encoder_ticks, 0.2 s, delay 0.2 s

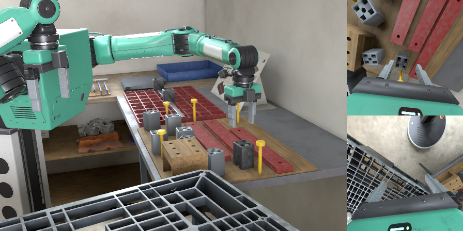R joints 121 84 -83 133 -60 115 -125, 327 -387 337, 0 0 -100, 0 100 0, 110. L joints 94 16 -96 66 96 -88 3, 714 69 154, -2 0 -100, 73 69 -1, 62. Torso joints 639. Base. Camera 888 -1210 576, -29 91 -29, 96 29 -4
3424,3009,1109,3556,1365,3357,626,110,3121,2227,961,2796,3142,1041,2083,62,639,0,0,2048

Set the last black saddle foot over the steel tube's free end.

3424,3009,1109,3556,1366,3356,627,110,3092,2185,961,2737,3122,1066,2070,62,639,0,0,2048
